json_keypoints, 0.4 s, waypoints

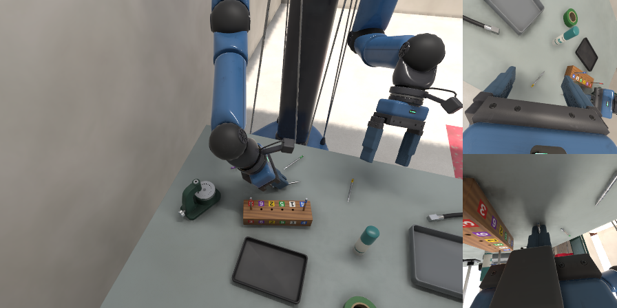R 545 113 18, -33 45 -83, -81 -59 0, 4. L 462 319 115, 61 3 -79, 51 -77 37, 94. Camera 946 198 610, -56 -31 -76, -42 91 -6
{"right": {"points": [584.7, 58.8, 117.3, 554.7, 119.9, 17.8, 535.4, 105.6, 17.8]}, "left": {"points": [387.9, 315.7, 209.7, 490.8, 275.1, 136.1, 432.3, 363.5, 94.0]}}

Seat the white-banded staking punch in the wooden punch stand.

{"right": {"points": [584.5, 60.0, 114.3, 553.3, 119.8, 14.5, 537.2, 107.9, 14.5]}, "left": {"points": [389.0, 316.3, 209.2, 491.8, 275.7, 135.5, 433.2, 364.0, 93.4]}}
